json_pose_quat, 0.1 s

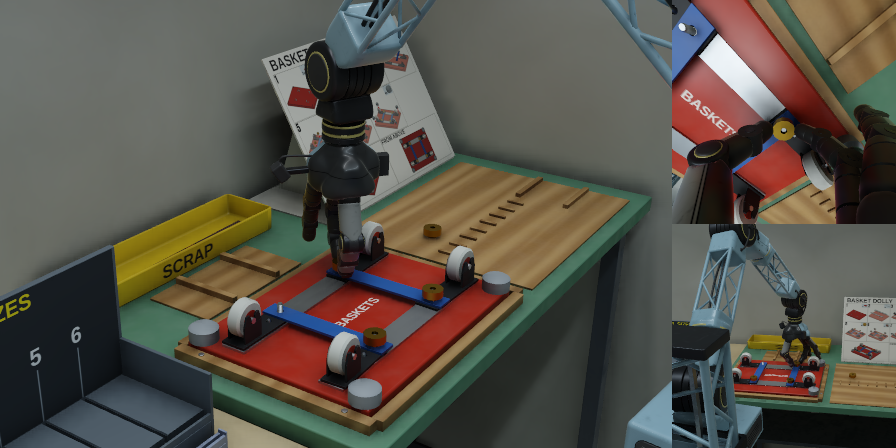R 744 -53 60, 1 -1 -100, 80 -60 1, 26, tips 0 -26 175, 30 95 176, 0 24 177, -30 100 174. Base. Camera -117 961 695, 60 -69 -40, -76 -66 1
{"arm": {"position": [0.744, -0.053, 0.060], "rotation": [0.005, 0.894, 0.448, 0.001], "gripper": 0.026, "thumb": [0.000, -0.026, 0.175], "index": [0.030, 0.095, 0.176], "middle": [0.000, 0.024, 0.177], "ring": [-0.030, 0.100, 0.174]}, "base": [0.000, 0.000, 0.000]}

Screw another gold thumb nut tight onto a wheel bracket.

{"arm": {"position": [0.743, -0.053, 0.061], "rotation": [0.002, 0.783, 0.622, -0.001], "gripper": 0.041, "thumb": [0.000, -0.034, 0.175], "index": [0.030, 0.112, 0.166], "middle": [0.000, 0.032, 0.177], "ring": [-0.030, 0.114, 0.165]}}
